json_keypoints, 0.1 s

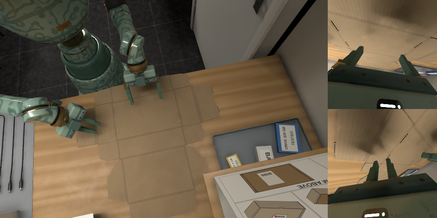R 546 -138 856, 40 41 -82, -34 90 28, 23. L 576 82 864, 52 -26 -82, 45 89 0, 102. Base. Camera 879 -12 1578, -30 16 -94, 61 79 -6
{"right": {"points": [497.9, -187.1, 954.5, 552.9, -157.1, 849.9, 538.6, -118.9, 862.0]}, "left": {"points": [514.1, 112.4, 962.2, 603.6, 136.3, 864.6, 549.1, 27.2, 864.0]}, "base": [0.0, 0.0, 0.000]}

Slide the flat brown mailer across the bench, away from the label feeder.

{"right": {"points": [499.3, -186.6, 931.7, 550.4, -146.5, 830.2, 543.6, -128.6, 835.9]}, "left": {"points": [515.9, 96.7, 930.6, 605.9, 120.3, 833.3, 551.2, 11.3, 832.7]}, "base": [-0.1, 0.1, 0.000]}
